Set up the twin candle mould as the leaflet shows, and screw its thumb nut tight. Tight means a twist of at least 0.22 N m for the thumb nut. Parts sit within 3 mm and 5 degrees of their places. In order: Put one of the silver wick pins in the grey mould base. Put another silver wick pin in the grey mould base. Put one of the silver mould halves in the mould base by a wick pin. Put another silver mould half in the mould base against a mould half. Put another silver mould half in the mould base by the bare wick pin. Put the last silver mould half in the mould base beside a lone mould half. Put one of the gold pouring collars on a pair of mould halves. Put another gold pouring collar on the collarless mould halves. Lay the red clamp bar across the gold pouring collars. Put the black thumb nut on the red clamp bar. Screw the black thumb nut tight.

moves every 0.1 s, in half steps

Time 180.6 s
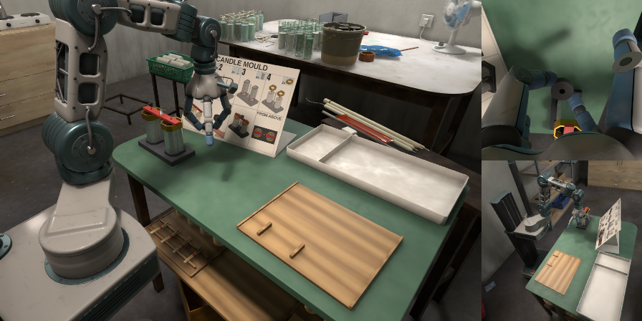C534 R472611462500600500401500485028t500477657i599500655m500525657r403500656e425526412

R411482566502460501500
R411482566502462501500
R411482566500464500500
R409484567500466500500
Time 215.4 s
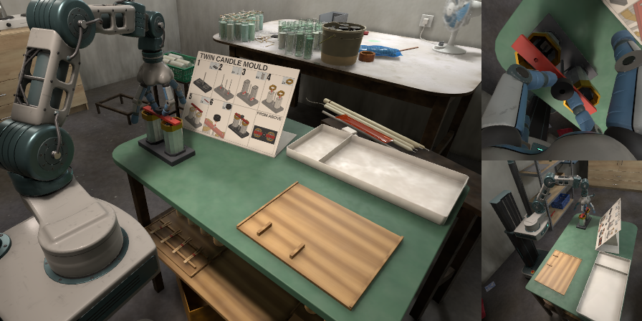C534 R433613490500600500573500432027t500477656i597500655m500523657r403500655e407535425

R503498503500552500500
R503498503501552498500
R501498503503554499500
R501498503502554501500
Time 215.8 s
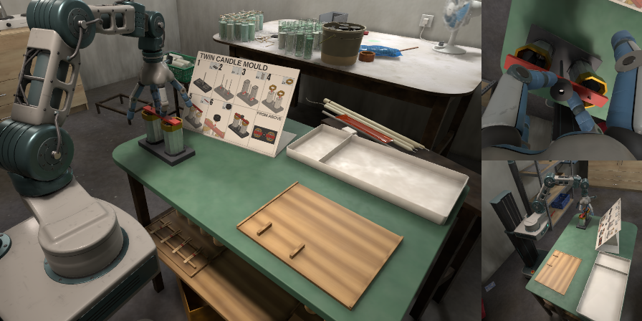C534 R434613490500600500542500409026t500478656i597500655m500523657r403500655e407535425

R499498502500550500500
R499498502500538500500
R499498502500526500500
R500500500500498500500
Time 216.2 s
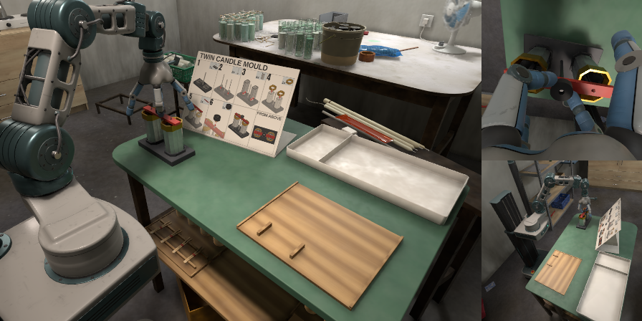C534 R434613490500600499521500402026t500478656i597500655m500523657r403500655e407535425

hold
R500500500500494500500
hold
hold
R500498500500510500500
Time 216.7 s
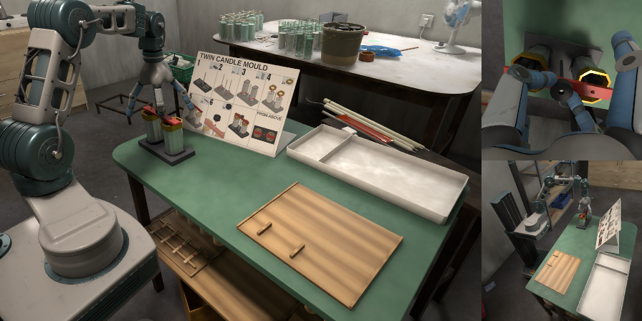C534 R434613490500600499526499403026t500478656i597500655m500523657r403500655e407535425

R500498500500520500500
R500498500500526500500
R500498500500524500500
R500498500500516500500
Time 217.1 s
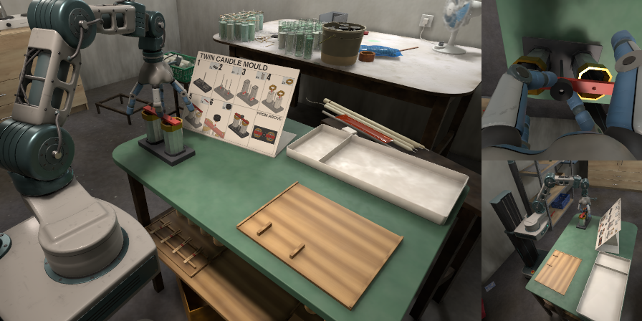C534 R434613490500600499511499401026t500478656i597500655m500523657r403500655e407535425

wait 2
Rt500518491m500471483
Rt500506497m500489495
Rt500499500m500501500
Rt500497500m500503500
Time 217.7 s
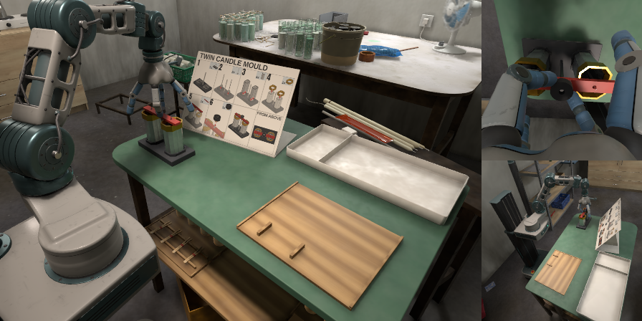C534 R434613490500600499509499400029t500477656i597500655m500524657r403500655e407535425

Rt500495500m500505500
R500500500500502500500t500490501i512500494m500510500r488500494
Ri515500492r485500492
Ri518500489m500506500r482500489
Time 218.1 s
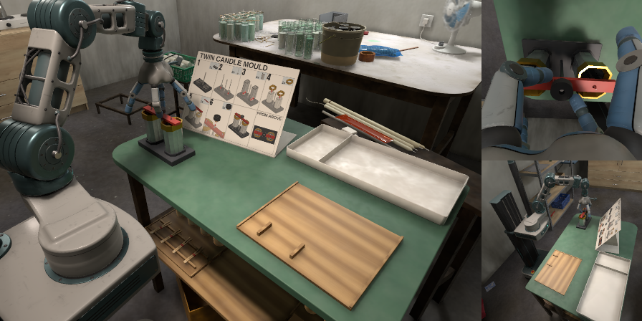C534 R434613490500600499508499400046t500467657i606500651m500533657r394500651e407535425

R500496500i514500490m500502500r486500490
R499478497i512500491r488500491
R500458496503498499500i508500493r492500493
R499444487512488498500
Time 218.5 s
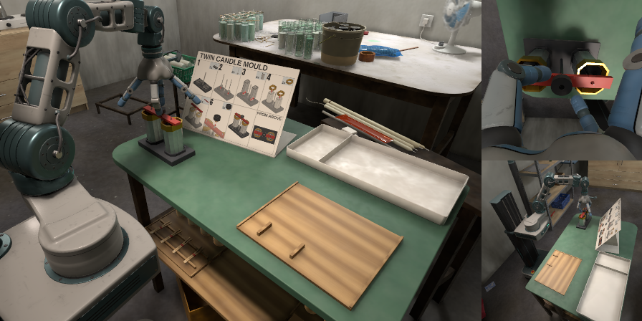C534 R434609490500600500508500400050t500466657i622500640m500535657r378500640e407534423

R497438475519474497500i502500498r498500498
R497436464528462494500
R497440458536454491500
R496444455537452487500
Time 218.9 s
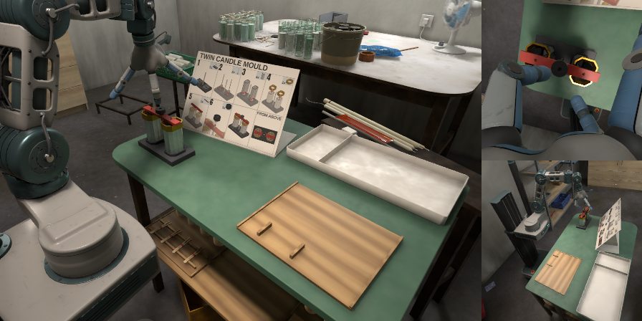C534 R433596484502598520534518408050t500466657i624500638m500535657r376500638e401526406

R495448453536454484500
R496454457530462484500
R497462460523470485500
R497482471512484492500
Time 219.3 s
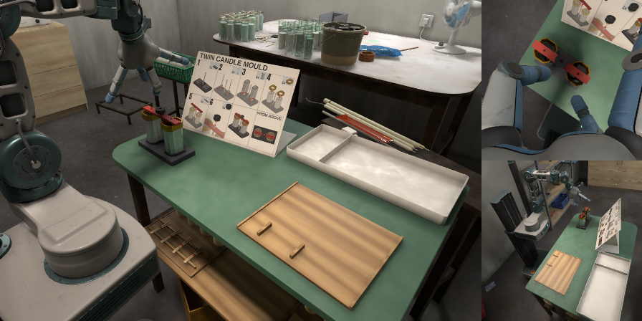C534 R432586476504590543561532428050t500466657i624500638m500535657r376500638e392522388

R499498480505494498500
R501504492
hold
R500500500
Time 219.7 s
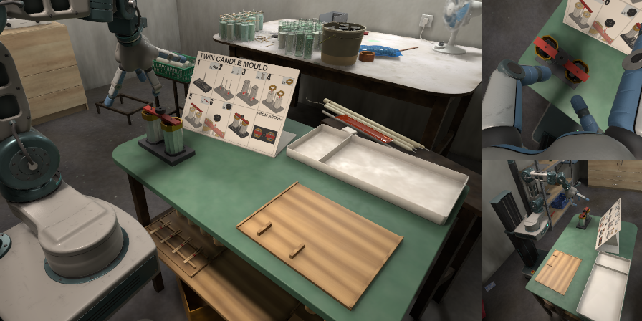C534 R432585473504589545563533430050t500466657i624500638m500535657r376500638e390522385

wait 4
R500502500
hold
hold
hold
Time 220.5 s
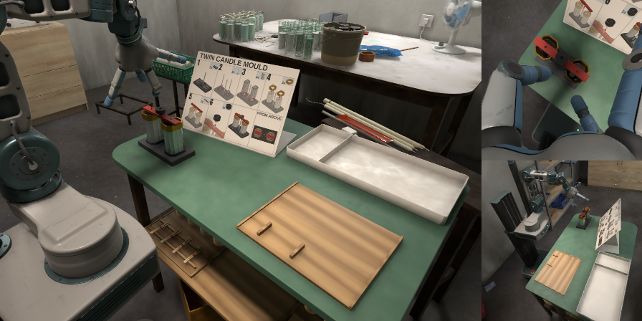C534 R432586473504589545563533430050t500466657i624500638m500535657r376500638e390522385

hold
hold
hold
hold
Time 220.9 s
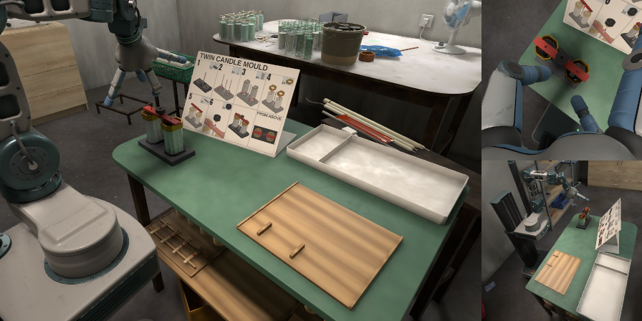C534 R432586473504589545563533430050t500466657i624500638m500535657r376500638e390522385

hold
hold
hold
hold
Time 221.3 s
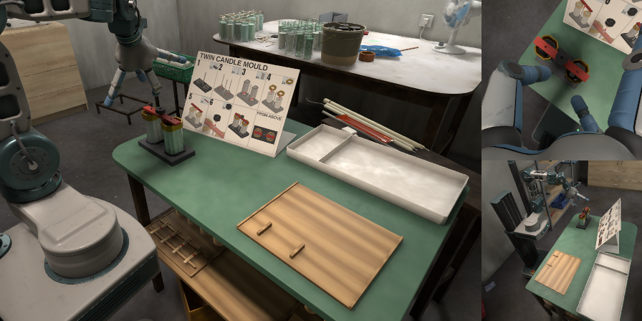C534 R432586473504589545563533430050t500466657i624500638m500535657r376500638e390522385

done
